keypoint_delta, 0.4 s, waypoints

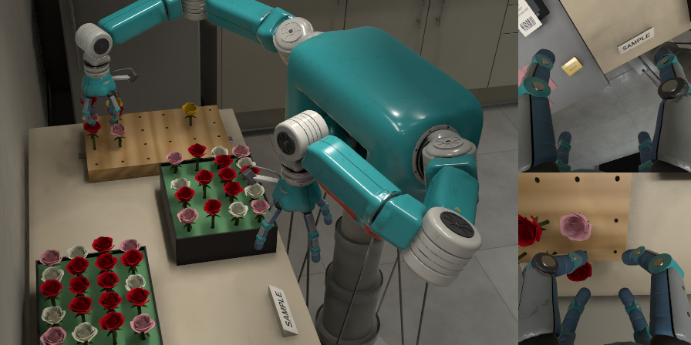R -368 1125 1691, 0 100 -1, -54 -1 -84, 54, tips 0 -34 123, 34 0 123, 0 33 123, -33 0 123. L 94 954 1071, 0 100 0, -49 0 87, 126, tips 0 73 123, 73 0 123, 0 -73 123, -73 0 123. Base. Camera 1259, 2 61 79, 100 -3 0

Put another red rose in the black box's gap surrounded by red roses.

R468546536501500504496500496t500500500i500500500m500500500r500500499 L500500500 B500500500
